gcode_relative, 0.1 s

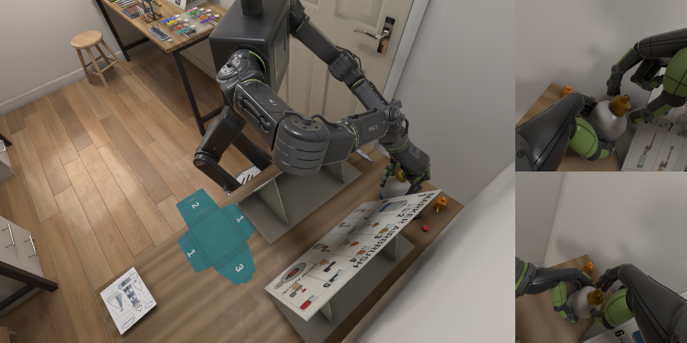R 515 -244 143, -1 0 -100, 99 -15 -1, 39, tips 15 20 124, 24 73 125, 7 73 125, -10 40 66, -21 39 59. L 515 -242 68, -30 -86 -42, -94 33 1, 59, tips 15 -10 124, 21 -83 125, 4 -85 125, -12 -84 121, -28 -80 109. Base. Camera 297 -790 825, -24 55 -80, 96 27 -9

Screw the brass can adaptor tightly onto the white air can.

T1 G91 G1 X-0.4 Y0.5 Z0.0 A0.1 B-0.2 C7.6 S39.1
T2 G91 G1 X0.0 Y0.0 Z0.0 A0.0 B0.0 C0.0 S43.9
